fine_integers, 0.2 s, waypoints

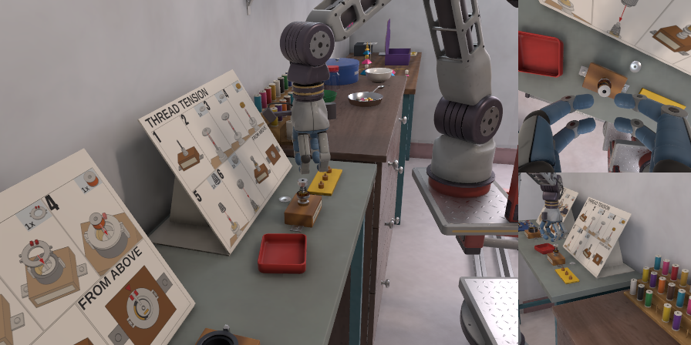R 729 322 111, -1 0 -100, 17 -99 0, 25, tips 18 -21 131, 18 20 131, -18 20 131, -18 -21 131. Base. Camera 729 1150 484, 12 -90 -41, -99 -10 -7
72921,32217,11140,-31289,-2681,124,2508,1842,-2078,13071,1842,2030,13054,-1842,2029,13054,-1842,-2055,13056,0,0,0

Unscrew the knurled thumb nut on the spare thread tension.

72825,32197,9540,-31284,-2689,107,2503,1842,-1999,13064,1842,2058,13066,-1842,2057,13067,-1842,-2083,13068,-4,-14,4
